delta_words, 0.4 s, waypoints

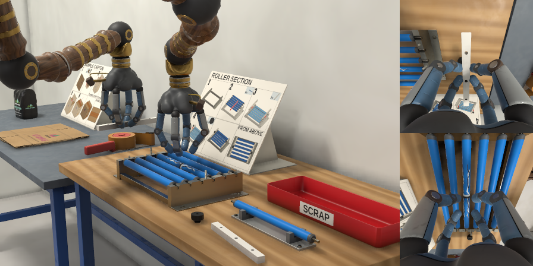R -63 472 1837, 0 100 0, -98 0 22, 43, tips 0 -31 179, 31 0 179, 0 32 179, -32 0 178. L -256 442 2070, 0 100 0, -98 0 22, 26, tips 0 22 177, 23 0 177, 1 -23 177, -22 0 177. Base. Camera 582, -1 23 97, 100 2 0

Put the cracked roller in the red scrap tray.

R right 1 down 37 away 1 tipaway 0 close 14t500508498i488500497m500489497r510500497 L right 0 tipaway 0 close 15t501492496i492507496m493508496r508493496 B500500500
